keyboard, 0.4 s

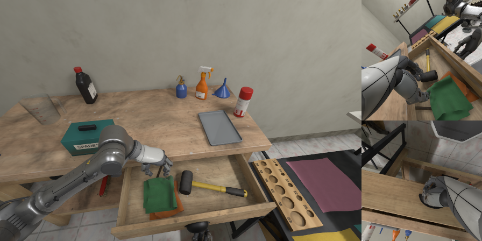R 110 662 133, 23 -19 95, -20 95 24, 0, tips 28 91 108, 26 101 116, 5 91 120, -14 85 114. L -92 545 290, 1 100 0, -98 1 -18, 41, tips 14 -22 134, 25 -79 135, 7 -79 135, -11 -44 71. Base. Head -8 42. Camera 734, 0 67 74, 100 0 0

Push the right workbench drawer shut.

R> thumb -1 -3 2 L> a54 r35 w2 q2 z8 thumb -1 4 0 index 0 -3 0 middle 0 -3 0
